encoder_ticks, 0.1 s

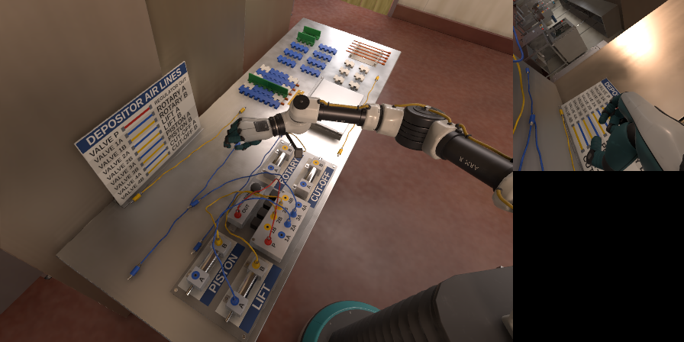R joints 3 71 69 142 -25 -92, 515 -627 1016, 67 -12 -73, 73 28 62, 11, tips 17 28 107, 17 66 108, 6 44 74, -10 40 66, -21 39 60. Torso joints 411. Base. Camera 573 -64 1688, -15 -57 -81, -99 16 7
2081,2851,2830,3664,1762,1006,11,17,28,107,17,66,108,6,44,74,-10,40,66,-21,39,60,411,0,0,2048

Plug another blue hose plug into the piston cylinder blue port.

2071,2861,2827,3696,1761,985,12,17,28,107,17,66,108,6,44,74,-10,41,66,-21,39,60,411,31,10,2091
